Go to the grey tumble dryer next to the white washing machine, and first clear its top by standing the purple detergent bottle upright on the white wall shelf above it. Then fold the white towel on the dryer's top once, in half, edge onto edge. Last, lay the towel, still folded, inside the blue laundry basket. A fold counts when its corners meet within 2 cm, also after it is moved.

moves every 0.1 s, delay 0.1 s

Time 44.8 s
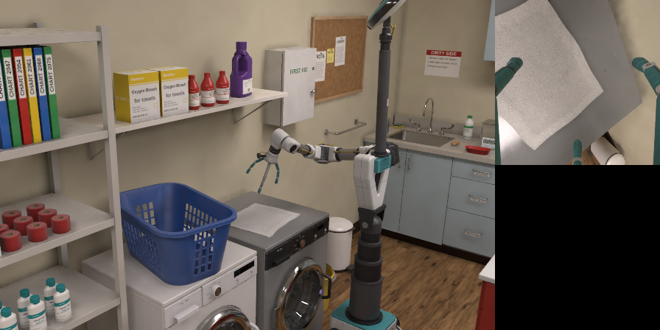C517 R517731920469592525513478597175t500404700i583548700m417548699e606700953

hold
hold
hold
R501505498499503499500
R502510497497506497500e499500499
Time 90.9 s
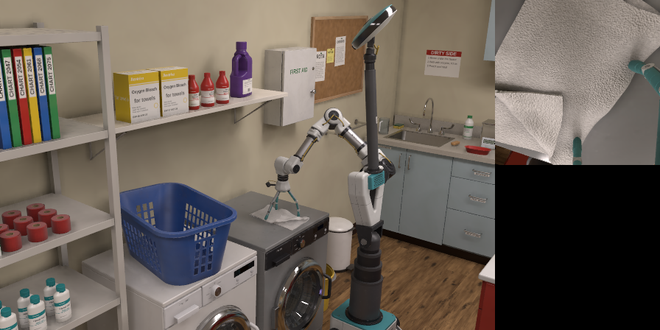C517 R547777917501600501567499574175t500362677i578546700m421544699e614646941

R507503500499483501500
R507503500499482501500
R507503500500482501500
R507503500500481501500e504504511
R507503500499481501500e504503509
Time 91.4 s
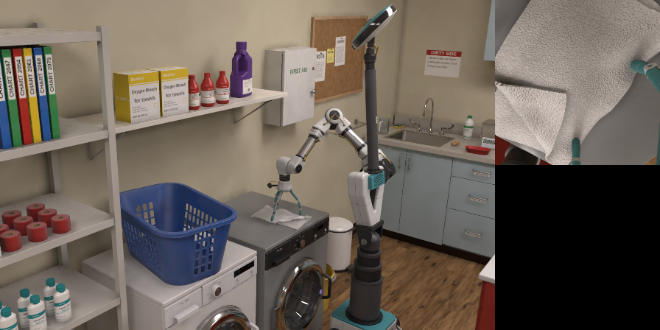C517 R550777917501600501550499586175t500362677i579548699m419543699e615647944

R507503500499481501500e505504511
R507503500499481500500
R508502500499481500500
R507502500499481501500
R507502500499481501500
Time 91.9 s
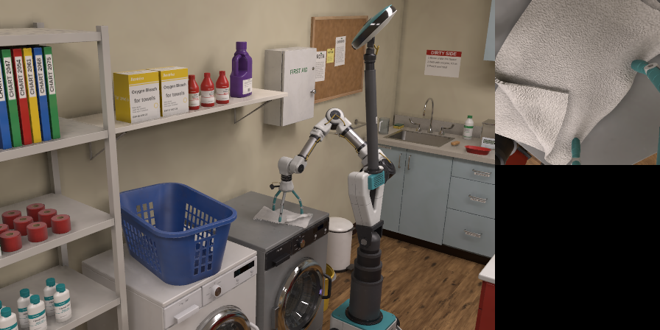C517 R552777918501600501528499596175t500362677i580548698m419543699e617648947

R508502499499481501500
R507503500499481500500
R507503500499482500500
R507503500499482500500
R508502500499481500500
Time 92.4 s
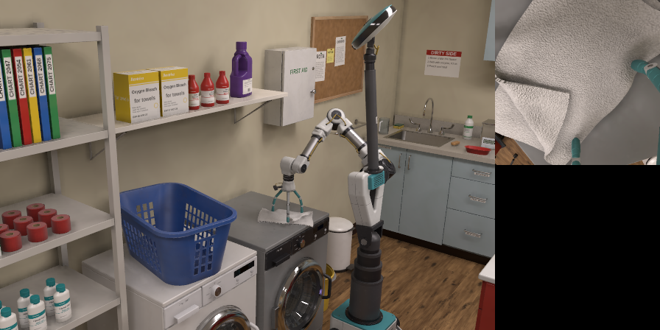C517 R555777918501600501504499600175t500362677i580548698m419543699e619649951

R508502500499481500500e506505512
R508502500498481500500e506505512
R507502499498481500500e506505512
R507502499499481500500e506507513
R507503500499481500500e506507513
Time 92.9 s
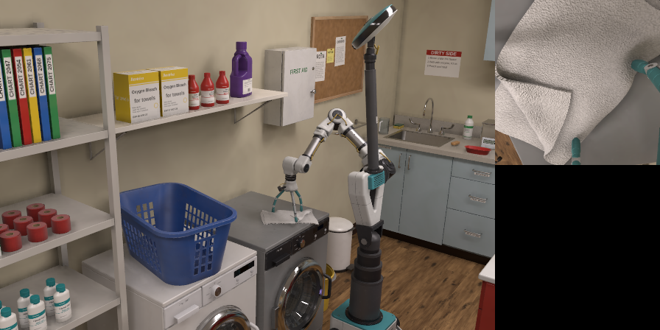C517 R557777918500600501480499598175t500362677i580548698m420543699e621650954

R507503500499482500500
R507502500499482500500
R508502499499481500500
R507502500498481499500
R508502500498481499500
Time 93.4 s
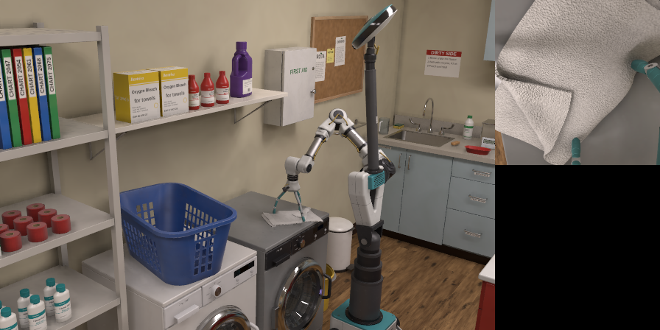C517 R560777919500600502457498590175t500362677i580548698m420543699e623651957

R507502500499481499500
R508503500499481500500
R507503500499482499500
R508502499499482499500
R511502497499482499500
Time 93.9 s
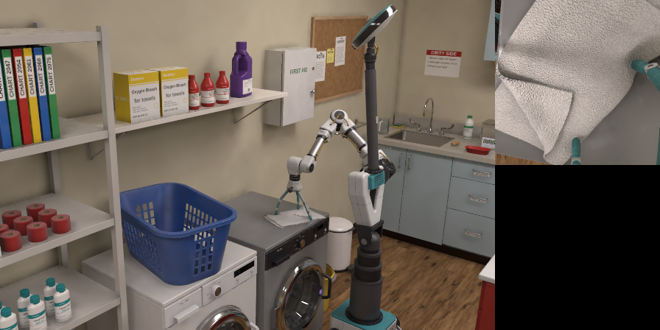C517 R563777919500600501437499578175t500362677i580548698m420543699e626653961

R515502493499482499500e507503508
R521502487499486499500e507499505
R526502481499490499500e506496501
R530502477e505494499
R532502474e504494498
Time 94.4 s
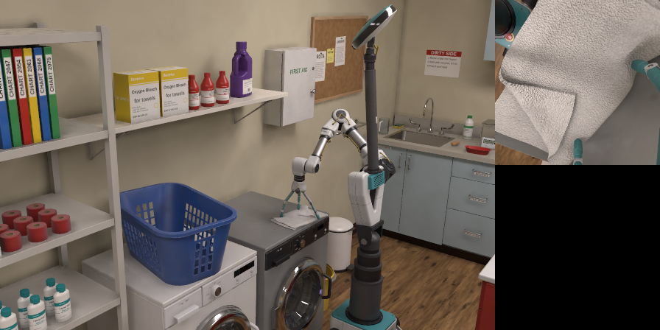C517 R569777916499600501424498565175t500362677i580548698m420548699e628652962

R532502474e502493495
R532502474
R532502474
R532502473e499489488
R530503473498499498500e498462453
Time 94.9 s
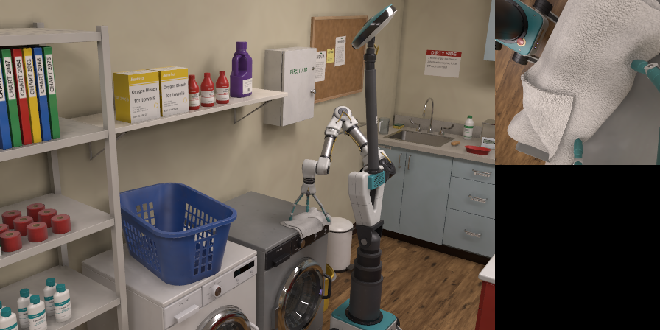C517 R581777906499600501423498563175t500362677i580548698m420548699e629648959

R528502476498499497500e499436405
R525502480e501426359
R519502485500501499500e504443354
R516502487e505468379
R512503491e503488424
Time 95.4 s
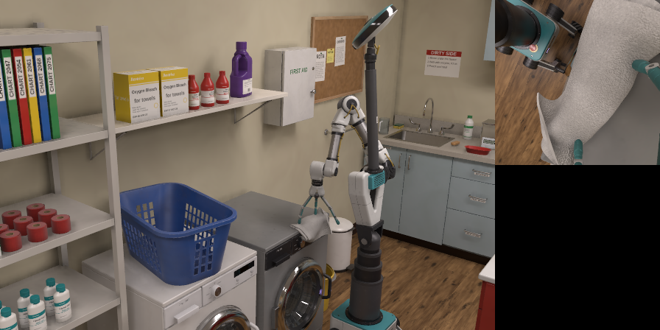C517 R591777897500600501422499563175t500362677i581549698m419548698e630625921

R509502494e500497464
hold
R504502498
hold
hold
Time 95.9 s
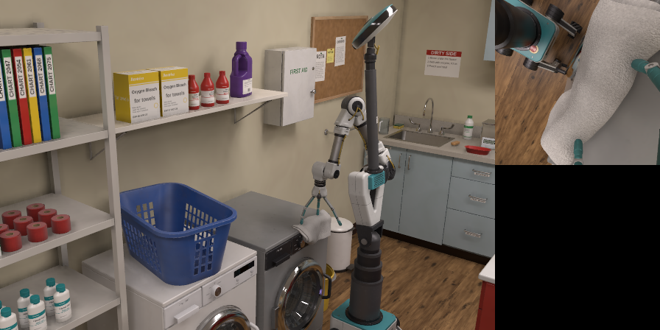C517 R593777896499600501423498564175t500362677i581548698m420548698e632621900

hold
hold
hold
hold
hold
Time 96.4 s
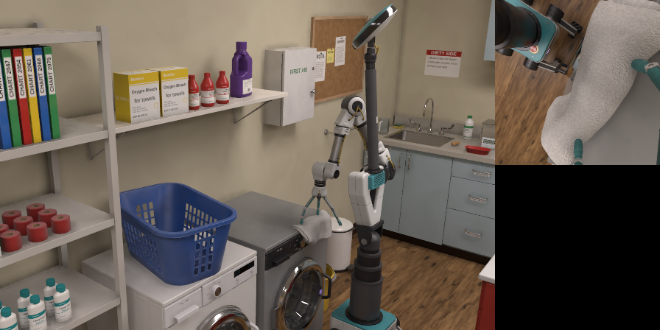C517 R593777896499600501423498564175t500362677i581548698m420548698e632621899

hold
hold
hold
hold
hold
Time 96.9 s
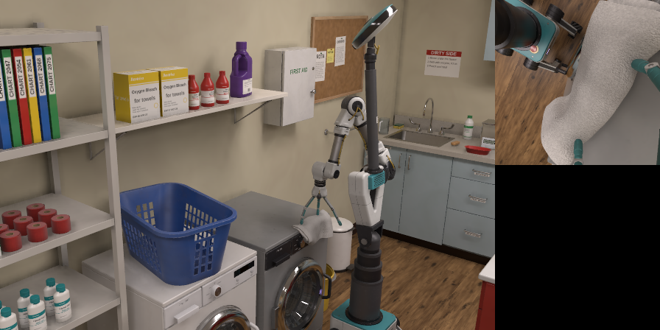C517 R593777896499600501423498564175t500362677i581548698m420548698e632621899

hold
hold
hold
hold
hold
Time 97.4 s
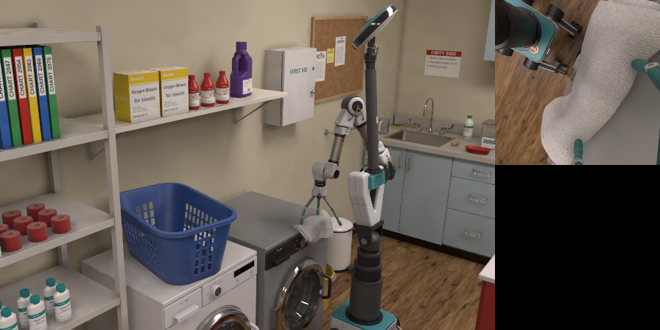C517 R593777896499600501423498564175t500362677i581548698m420548698e632621899

hold
hold
hold
hold
hold
